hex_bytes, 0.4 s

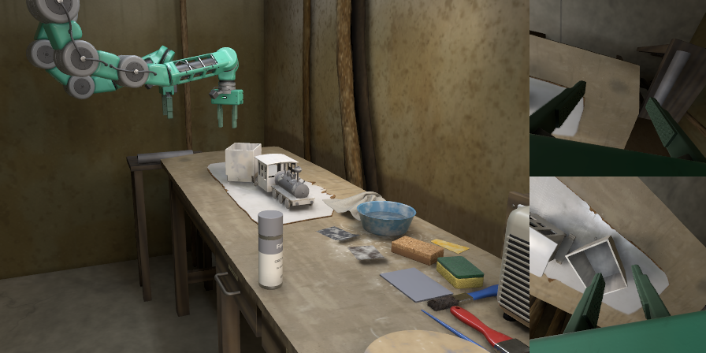R -142 291 1796, -1 100 -1, -95 0 31, 45. L -429 283 2109, 0 100 0, -36 0 93, 104. Base. Camera 502, 0 26 97, 100 0 0

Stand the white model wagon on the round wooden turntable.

7577E39617F880F700920800800800800800800000800800800
